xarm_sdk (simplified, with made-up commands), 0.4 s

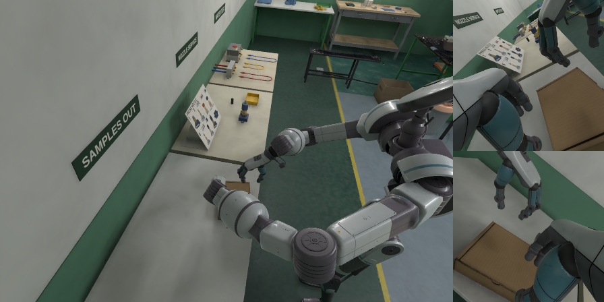R 606 -38 166, 1 0 -100, 98 17 1, 56, tips 21 20 153, 30 96 155, 6 96 154. L 751 93 152, 5 -16 -99, -24 96 -17, 50, tips 21 -23 153, 30 -93 155, 6 -93 154. Base. Camera 603 927 1166, 11 -75 -65, -98 -19 6
right.set_servo_cartesian([606.2, -38.1, 166.3, 179.6, -0.2, 100.0])
right.set_gripper_position(399)
right.move_thumb(21.1, 19.8, 153.1)
right.move_index(29.7, 96.2, 154.8)
right.move_middle(5.6, 95.9, 154.2)
left.set_servo_cartesian([751.5, 93.5, 152.0, -170.1, 0.5, -166.1])
left.set_gripper_position(355)
left.move_thumb(21.5, -22.8, 153.1)
left.move_index(29.6, -92.7, 154.5)
left.move_middle(6.0, -93.0, 154.3)
base.move(0.0, 0.0, 0.0)

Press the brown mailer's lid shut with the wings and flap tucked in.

right.set_servo_cartesian([595.1, -92.9, 212.4, 179.8, -0.1, 99.9])
right.set_gripper_position(397)
right.move_thumb(21.3, 19.5, 153.8)
right.move_index(29.7, 95.5, 154.3)
right.move_middle(5.5, 96.0, 154.2)
left.set_servo_cartesian([710.2, 166.4, 203.4, -170.1, 0.1, -166.2])
left.set_gripper_position(354)
left.move_thumb(21.3, -22.7, 153.1)
left.move_index(29.5, -92.6, 154.5)
left.move_middle(5.8, -92.6, 154.3)
base.move(0.0, -0.2, 0.0)
